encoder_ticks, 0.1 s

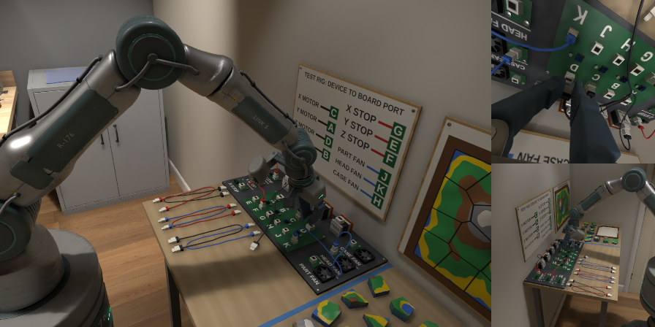R joints -15 41 91 15 30 -30, 684 208 65, 28 21 -94, -55 84 2, 15. Torso joints 159. Base. Camera 431 -500 628, 9 87 -49, 100 -8 5
1878,2509,3083,2220,2391,1706,15,159,0,0,2048

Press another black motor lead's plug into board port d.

1878,2514,3084,2222,2386,1703,0,159,0,0,2048
